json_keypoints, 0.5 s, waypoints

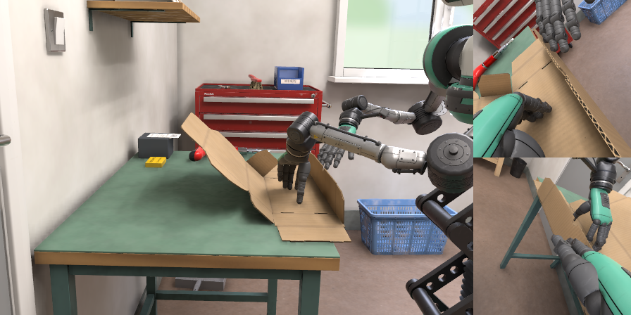R 364 -148 818, -3 12 -99, 55 83 8, 29, tips 56 104 74, 27 143 97, 4 153 102, -17 145 98, -37 119 89. L 518 28 795, 2 -2 -100, -5 100 -2, 96, tips 13 9 123, 21 -106 124, 1 -107 125, -12 -107 121, -28 -104 102. Base. Camera 624 1189 1152, 5 -97 -22, -100 -6 2
{"right": {"points": [367.8, -162.4, 937.5, 350.5, -168.7, 816.4, 377.4, -127.5, 820.5], "thumb": [55.7, 103.9, 74.4], "index": [26.6, 143.3, 96.7], "middle": [3.9, 153.2, 102.1], "ring": [-16.8, 144.7, 97.9], "little": [-37.0, 119.2, 88.7]}, "left": {"points": [515.8, 30.3, 915.1, 515.4, 85.8, 793.9, 521.4, -30.0, 796.5], "thumb": [13.0, 9.1, 122.8], "index": [21.1, -105.8, 124.2], "middle": [1.4, -107.4, 125.0], "ring": [-12.3, -106.8, 121.4], "little": [-27.9, -104.3, 102.1]}, "base": [0.0, 0.0, 0.000]}

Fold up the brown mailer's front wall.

{"right": {"points": [378.8, -159.9, 940.4, 360.4, -169.4, 819.7, 388.0, -128.5, 822.4], "thumb": [55.8, 104.2, 74.5], "middle": [3.8, 152.9, 102.1], "ring": [-17.3, 145.2, 97.6], "little": [-43.0, 127.0, 78.7]}, "left": {"points": [515.0, 31.8, 903.8, 513.4, 83.1, 783.1, 518.1, -22.6, 784.5], "thumb": [16.7, 7.2, 123.8], "index": [21.0, -105.8, 124.3], "middle": [6.9, -102.2, 126.8], "ring": [-12.1, -107.3, 121.5], "little": [-27.8, -104.2, 102.1]}, "base": [0.0, -0.1, 0.000]}
